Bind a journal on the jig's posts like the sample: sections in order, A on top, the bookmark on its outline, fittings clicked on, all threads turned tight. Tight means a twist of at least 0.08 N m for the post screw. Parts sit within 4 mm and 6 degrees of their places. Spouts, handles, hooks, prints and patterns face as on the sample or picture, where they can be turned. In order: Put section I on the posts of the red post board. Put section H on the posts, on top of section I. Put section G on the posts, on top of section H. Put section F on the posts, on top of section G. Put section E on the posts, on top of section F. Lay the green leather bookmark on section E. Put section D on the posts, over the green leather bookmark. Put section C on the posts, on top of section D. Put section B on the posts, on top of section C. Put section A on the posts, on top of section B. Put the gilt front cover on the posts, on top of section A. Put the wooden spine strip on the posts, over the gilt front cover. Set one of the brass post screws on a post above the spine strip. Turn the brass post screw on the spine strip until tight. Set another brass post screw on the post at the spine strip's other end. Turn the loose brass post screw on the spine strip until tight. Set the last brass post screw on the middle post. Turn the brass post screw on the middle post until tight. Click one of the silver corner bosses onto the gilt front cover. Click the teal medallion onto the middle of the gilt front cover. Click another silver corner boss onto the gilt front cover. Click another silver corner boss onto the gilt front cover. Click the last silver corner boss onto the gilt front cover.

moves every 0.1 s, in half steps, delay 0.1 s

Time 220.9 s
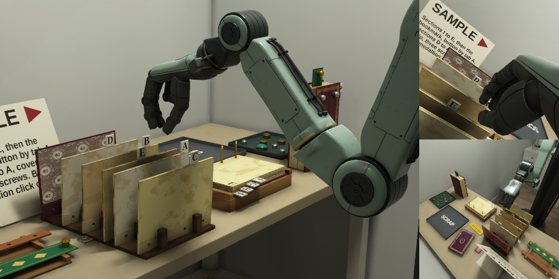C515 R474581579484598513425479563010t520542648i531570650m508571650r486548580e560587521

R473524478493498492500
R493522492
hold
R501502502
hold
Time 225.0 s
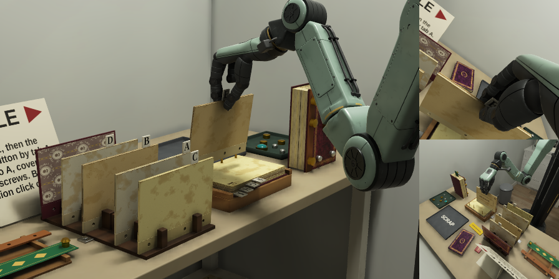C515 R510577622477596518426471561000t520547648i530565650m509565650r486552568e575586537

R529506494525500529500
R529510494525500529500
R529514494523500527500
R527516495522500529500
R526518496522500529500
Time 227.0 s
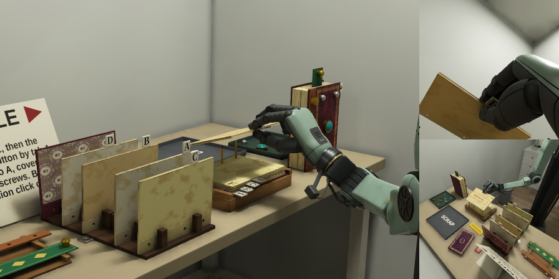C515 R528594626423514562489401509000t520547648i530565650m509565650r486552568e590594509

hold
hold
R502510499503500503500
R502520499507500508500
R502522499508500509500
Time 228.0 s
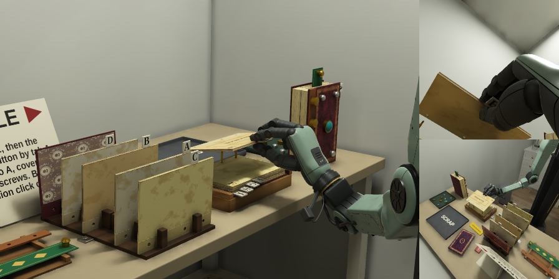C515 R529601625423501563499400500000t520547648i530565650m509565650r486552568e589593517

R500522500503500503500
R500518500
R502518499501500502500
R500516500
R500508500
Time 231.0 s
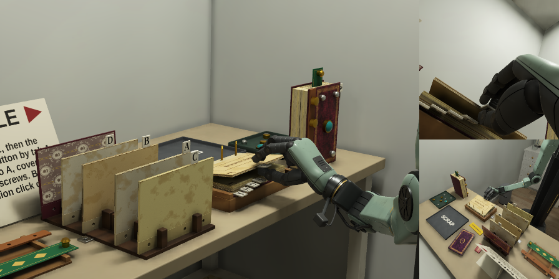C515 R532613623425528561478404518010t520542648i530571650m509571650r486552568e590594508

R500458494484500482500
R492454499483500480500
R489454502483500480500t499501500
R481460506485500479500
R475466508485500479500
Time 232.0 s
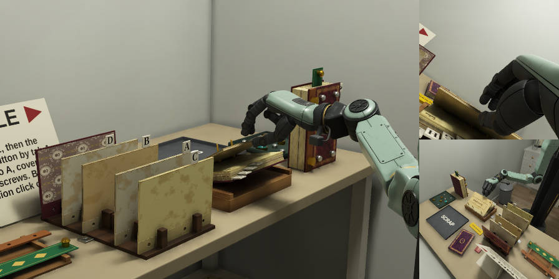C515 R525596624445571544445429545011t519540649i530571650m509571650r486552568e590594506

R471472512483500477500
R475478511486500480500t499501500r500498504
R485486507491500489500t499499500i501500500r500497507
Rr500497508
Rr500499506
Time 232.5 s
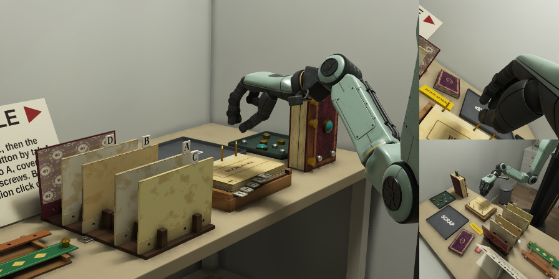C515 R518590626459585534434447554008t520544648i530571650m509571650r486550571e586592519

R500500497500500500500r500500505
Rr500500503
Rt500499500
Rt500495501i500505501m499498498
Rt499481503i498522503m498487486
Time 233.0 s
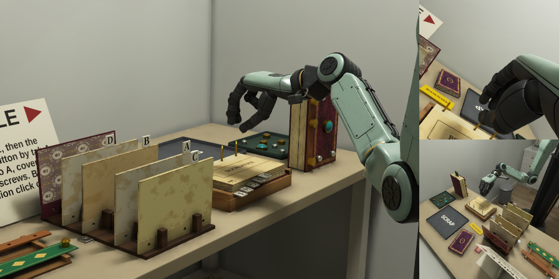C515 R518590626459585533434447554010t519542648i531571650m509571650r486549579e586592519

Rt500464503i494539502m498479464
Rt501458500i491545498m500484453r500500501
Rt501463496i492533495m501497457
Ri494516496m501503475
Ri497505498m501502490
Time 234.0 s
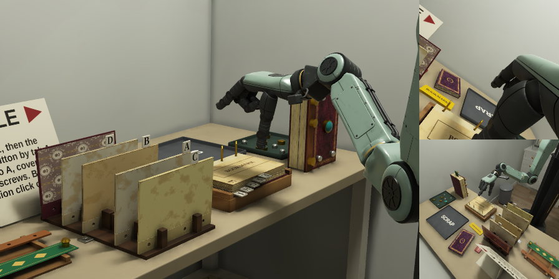C515 R518590626459585533435447554078t520489648i520618651m508553590r486549580e586592519

R462472464493516495500t500510500i500494499
R447462450490522495500i500495498
R439460444488526495500t500505499i500494499
R438460443488526495500t499504499i499492500
R438464440489526496500t500507500i500490496
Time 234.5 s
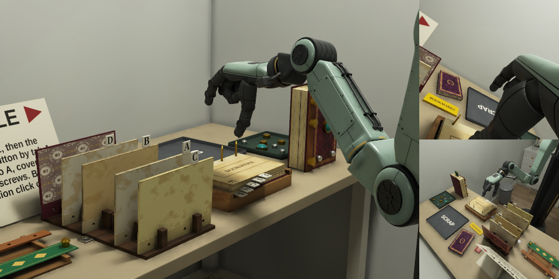C515 R506581614469589532444455570059t520502649i520608650m508552590r486549580e580592517

R438474437487526498500t500508499i500489490
R436486431487524498500t500509495i501490485
R433498428489524499500t501510488i502491485
R432508427489522499500t502510483i502491490
R433514425490520501500t502508485i502491496
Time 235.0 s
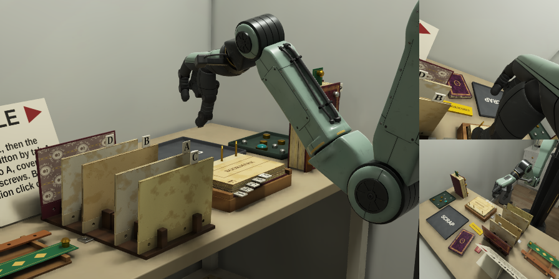C515 R488577595478593529463464586035t520517641i521590633m508552590r486549580e568590516

R435518424490520501500t501508491i501491499
R436522423490520501500t501509496i501495500
R434522423491520502500t500510499i500496500
R434522423490520503500
R435520424489520502500t500502500i500498500
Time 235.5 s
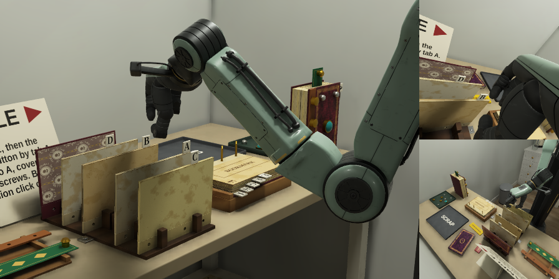C515 R470582573482595525482472594017t522530629i523580631m508552590r486549580e556587511

R436520426490520501500t500501500
R435520424490520501500t500502500
R435520424489520502500t500500499i500498499
R435524424489522502500i500499500
R437532430487526500500t500500499
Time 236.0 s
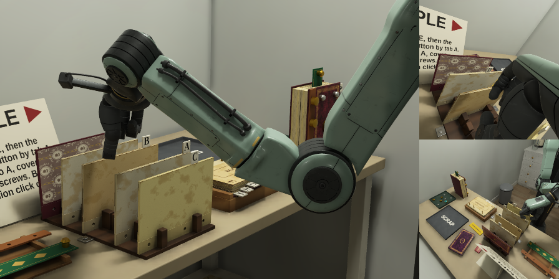C515 R454588554484597520500480598013t522533629i523578630m508552590r486549580e542581506

R444544440486528499500t500503499i500498499m500500498r500500498
R460558463483530496500t501506499i501495498m500499496r500500496
R474566482484534493500t500501501i500501500m500500499r500500499
R486568499484534493500m500500502r500500502
R492570507484532493500
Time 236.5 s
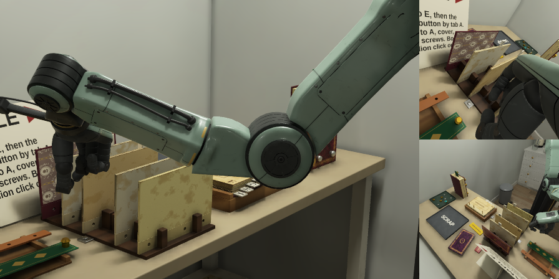C515 R441602540492599511528491596008t523537628i524575629m508552587r486549577e525570502

R498568510486528493500
R499556511488524495500
R501540507490518495500
R501520504495510497500
hold
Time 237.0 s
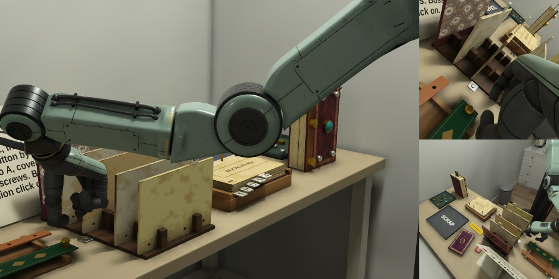C515 R440619542500600500552500586012t522535629i523578630m508552590r486549580e514559507

hold
hold
R491516505
R484532509
R482540510
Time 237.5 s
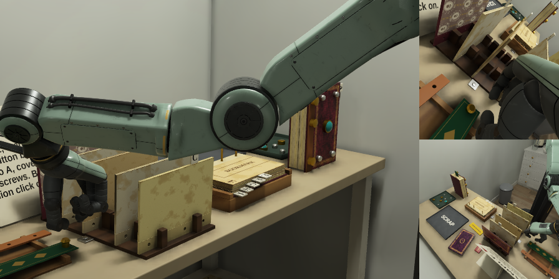C515 R440620542500600500552500585012t522535629i523578630m508552590r486549580e513558507

R485540507
R493532504
R498522501
R502512499
hold
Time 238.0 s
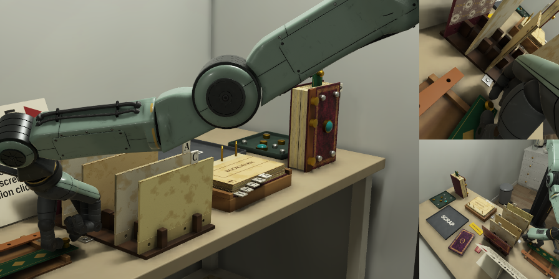C515 R437630544501600500552500585012t522535629i523578630m508552590r486549580e507550509

R500500500
hold
Rt500502500i500499500
Rt500505500i500495500
hold
Ri501495500
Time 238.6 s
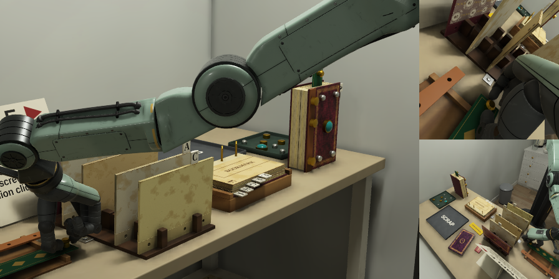C515 R437630544500600500552500585007t522537629i524575630m508552590r486549580e507550509

Rt500497500i500499500
Rt500501498i500497498m500500498r500500498
Rt501506496i501493496m500499496r500500496
Rt501511495i502490495
Rt501509497m500500496r500500496
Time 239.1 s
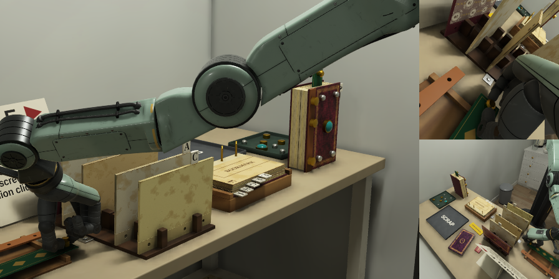C515 R437630544500600500552500585003t522539627i524571629m508552587r486549577e507550509

Rt501509497i501492497m500500496r500500497
Rm500500496r500500497
Rt501509497i501491497m500500496r500501497
Rm500500496r500501497
hold
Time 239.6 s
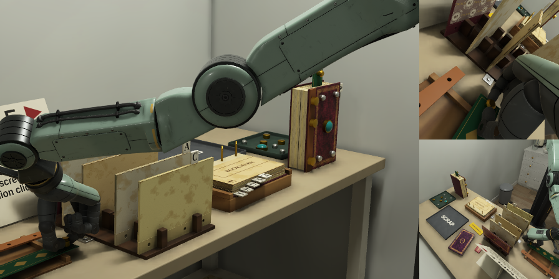C515 R437630544500600500552500585002t522540628i524571630m508552581r486549572e507550509

R500498500i502491496m500501497r500501497
R500488500
R500476500
R500460500501498502500t501510496m500501498r500501498
R500446500501496502500
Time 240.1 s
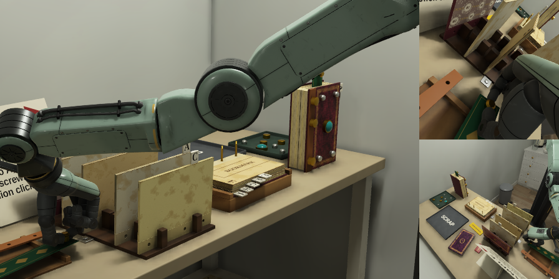C515 R437627544500600500552500586003t522540628i525570630m508553577r486551569e508551508

R500434500507490502500
R499422498513484502500
R499414498518478503500
R498402501521474503500
R506400510520474504500
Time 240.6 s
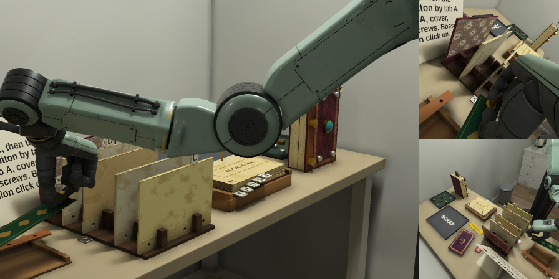C515 R436603544496599512537490593003t521540628i525570630m508554576r486551567e516562504

R516404525518476506500
R532420544514482504500
R549444563508490503500
R562468579501496502500
R570486585496500501500t503510496
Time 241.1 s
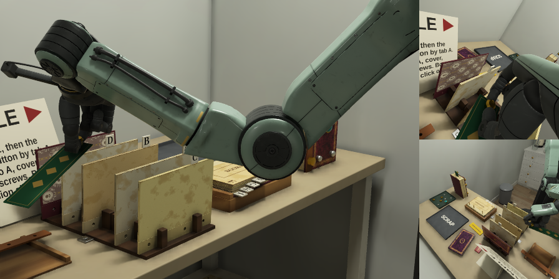C515 R446584558489597520524483596003t521540628i525570630m508554576r486551567e526571508

R570496585493504501500
R570498585493506501500
R572498584493506501500
R572500584493506501500
R569498583493506501500
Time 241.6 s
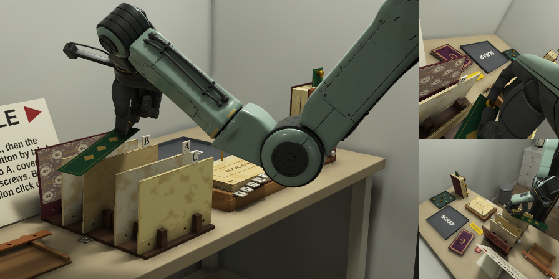C515 R464583579488598513527490596003t522540628i525570630m508554576r486551567e535576518

R570498582493506501500
R572498584491506502500
R572498584490506501500
R572498584492506499500
R570496582493506501500
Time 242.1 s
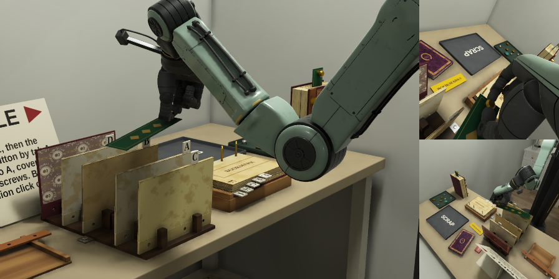C515 R485583604488599505533500594003t522540628i525570630m508554576r486551567e544577533

R570498582493506501500
R570498585493506501500
R570500585493506501500
R570502582493506501500
R570508579494506500500
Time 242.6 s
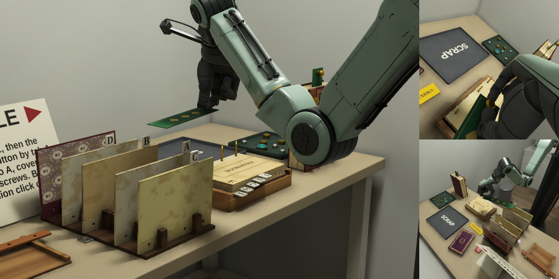C515 R503583624487599498537507592003t522540628i525570630m508554576r486551567e550575544

R572516578496506498500
R569530575497506497500
R567540572499506496500
R564550566502506493500
R563558562503508492500
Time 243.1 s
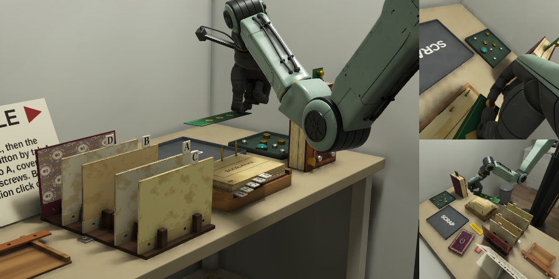C515 R522591645489599494542510590003t522540628i525570630m508554576r486551567e558573554

R561564556503508492500
R555564553503506492500
R546558545503504492500
R536542533505504493500
R521526519
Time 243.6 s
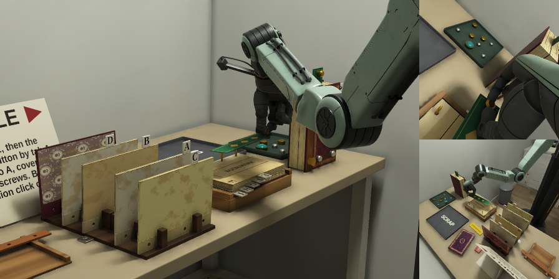C515 R538608661497600496548505587003t523540628i525570630m508554576r486551567e564572559

hold
R500502500502500499500
hold
hold
R499516498502504496500
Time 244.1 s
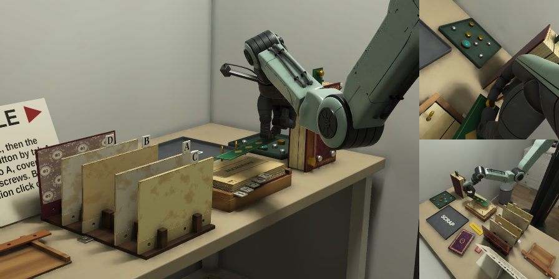C515 R539609662498600498549503587003t523540628i525570630m508554576r486551567e565573559

R499534498503508492500
R497540500505506493500
R498536501503504495500
R500528500
R500518500
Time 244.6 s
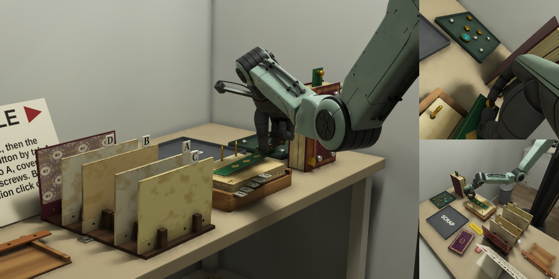C515 R539618662503600500553498585003t523540628i525570630m508554576r486551567e563573557

hold
hold
hold
R500500500501502502500
R500500500503502503500
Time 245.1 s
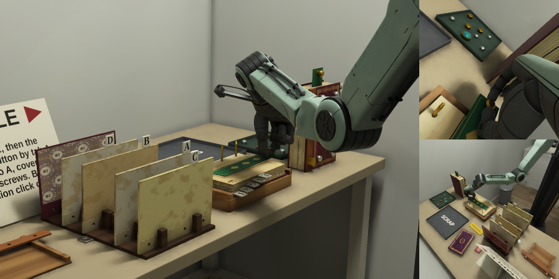C515 R539619662502600500553498585003t523540628i525571630m508554576r486551567e563573557

R499500498503502503500
R499500498503502503500
hold
hold
Rt502507497i500493497
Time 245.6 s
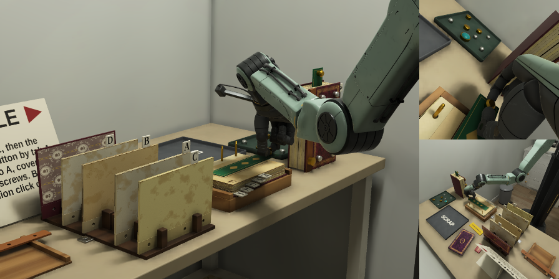C515 R539619661500600502554498584003t523540628i525571630m508554576r486551567e564574556

Rt501502499i500498499
Rt500499500i501500500
R502498499i501501500
hold
R500500500t500499500i500501500
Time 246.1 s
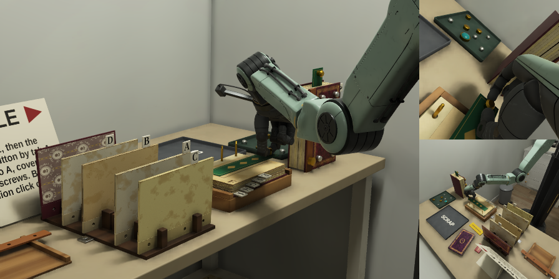C515 R539619661500600502554498584006t523538628i525572630m508554576r486551567e564574556

Rt500497500i500503499
Rt500495500i499504499
hold
Rt500499500i499503500m500499506r500498505
Ri499502501m500499507r500497507
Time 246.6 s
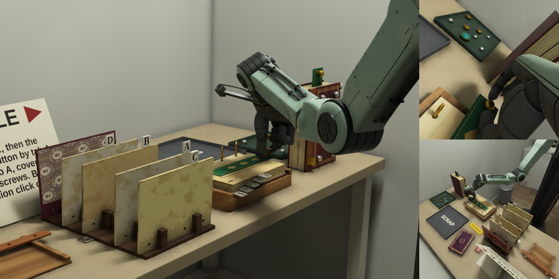C515 R539619661500600502554498584012t523534628i524576630m508554576r486551567e564574556

Rm500500507r500498509
R500496500m500500507r500499507
R500480500m500500507r500500505
R500462500
R500446500
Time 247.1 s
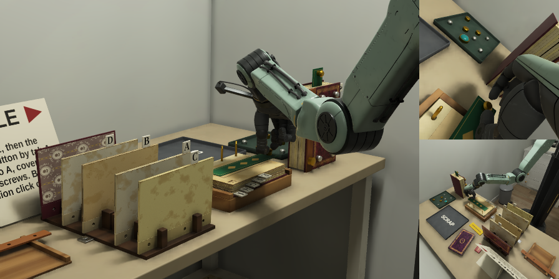C515 R539616661500600502554498584012t523535628i523578630m508552588r486548579e564574556

R500438500r500500501
R500444500
R500458500
R500478500
hold
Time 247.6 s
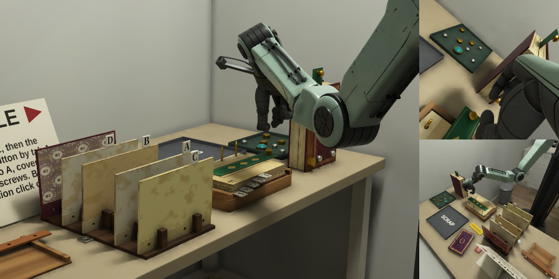C515 R539603661500600502554498584012t523535628i523578630m508553589r486548580e563572558

hold
R501514502
R501532502498500501500
R500548500497500500500
R498554501497500500500
